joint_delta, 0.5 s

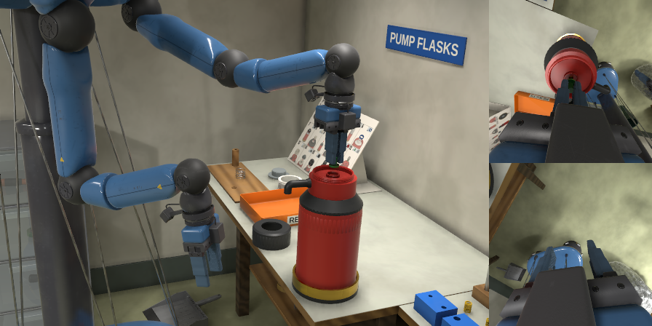R joints 15 -7 117 1 -101 -6, 412 -303 115, 17 -3 -99, -15 -99 0, 60. L joints -28 65 42 0 -107 -24, 659 -97 333, 0 0 -100, -79 -61 0, 11. Torso joints 688. Base. Camera 679 -1319 735, -18 93 -33, 98 19 2

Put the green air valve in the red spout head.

L499492502500506501489 B500500500
